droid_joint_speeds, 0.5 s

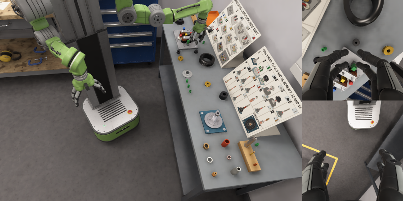R joints -8 -67 96 83 121 147 39, 331 -161 965, -1 0 -100, 0 100 0, 126, tips 18 -74 147, 18 74 147, -18 74 147, -18 -74 147. L joints 72 4 60 36 43 -123 70, 235 661 889, 1 1 -100, 15 -99 -1, 20, tips 19 18 147, 18 -18 146, -18 -18 147, -18 18 147. Torso joints 746. Base. Camera 953 -222 1761, -45 32 -83, 55 83 2

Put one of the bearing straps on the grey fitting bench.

[0.00, 0.01, -0.02, 0.00, 0.01, -0.01, 0.01, 0.00, 0.000, 0.000, 0.000, 0.000, 0.000, 0.000, 0.000, 0.000, 0.000, 0.000, 0.000, 0.000, 0.48, 0.01, 0.18, -0.16, 0.04, -0.06, 0.94, 0.84, 0.000, 0.000, 0.000, 0.000, 0.000, 0.000, 0.000, 0.000, 0.000, 0.000, 0.000, 0.000, 0.004, 0.000, 0.000, 0.000]
